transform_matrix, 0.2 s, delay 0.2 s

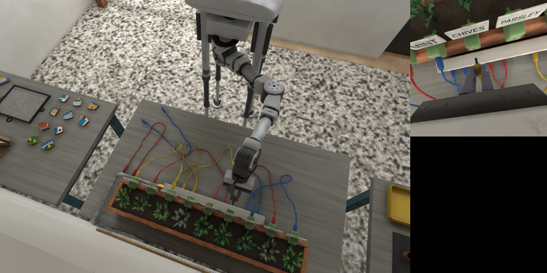R 910 253 135, 42 2 -91, 0 -100 -2, 13. Base. Camera 1179 252 1169, -42 -18 -89, -33 94 -3
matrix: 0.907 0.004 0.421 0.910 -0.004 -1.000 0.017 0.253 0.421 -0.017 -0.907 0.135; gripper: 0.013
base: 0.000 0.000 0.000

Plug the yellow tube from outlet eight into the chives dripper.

matrix: 0.907 -0.008 0.422 0.935 -0.015 -1.000 0.012 0.253 0.421 -0.017 -0.907 0.135; gripper: 0.000
